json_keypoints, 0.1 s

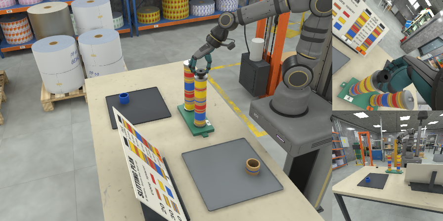R 362 -188 1072, -1 1 -100, 98 -21 -1, 33, tips 13 16 104, 18 62 105, 3 62 105. Base. Camera 824 749 1646, -25 -77 -59, -94 35 -5
{"arm": {"points": [363.1, -189.1, 1192.5, 336.1, -182.2, 1072.8, 387.8, -193.4, 1072.2], "thumb": [12.7, 16.2, 104.4], "index": [18.5, 61.8, 105.3], "middle": [3.5, 61.6, 105.4]}, "base": [0.0, 0.0, 0.000]}

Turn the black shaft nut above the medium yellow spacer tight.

{"arm": {"points": [363.1, -190.2, 1193.4, 349.3, -177.2, 1073.4, 377.2, -202.7, 1073.4], "thumb": [15.1, 38.2, 98.8], "index": [17.2, 46.4, 101.7], "middle": [4.0, 52.7, 103.1]}, "base": [0.0, 0.2, 0.000]}
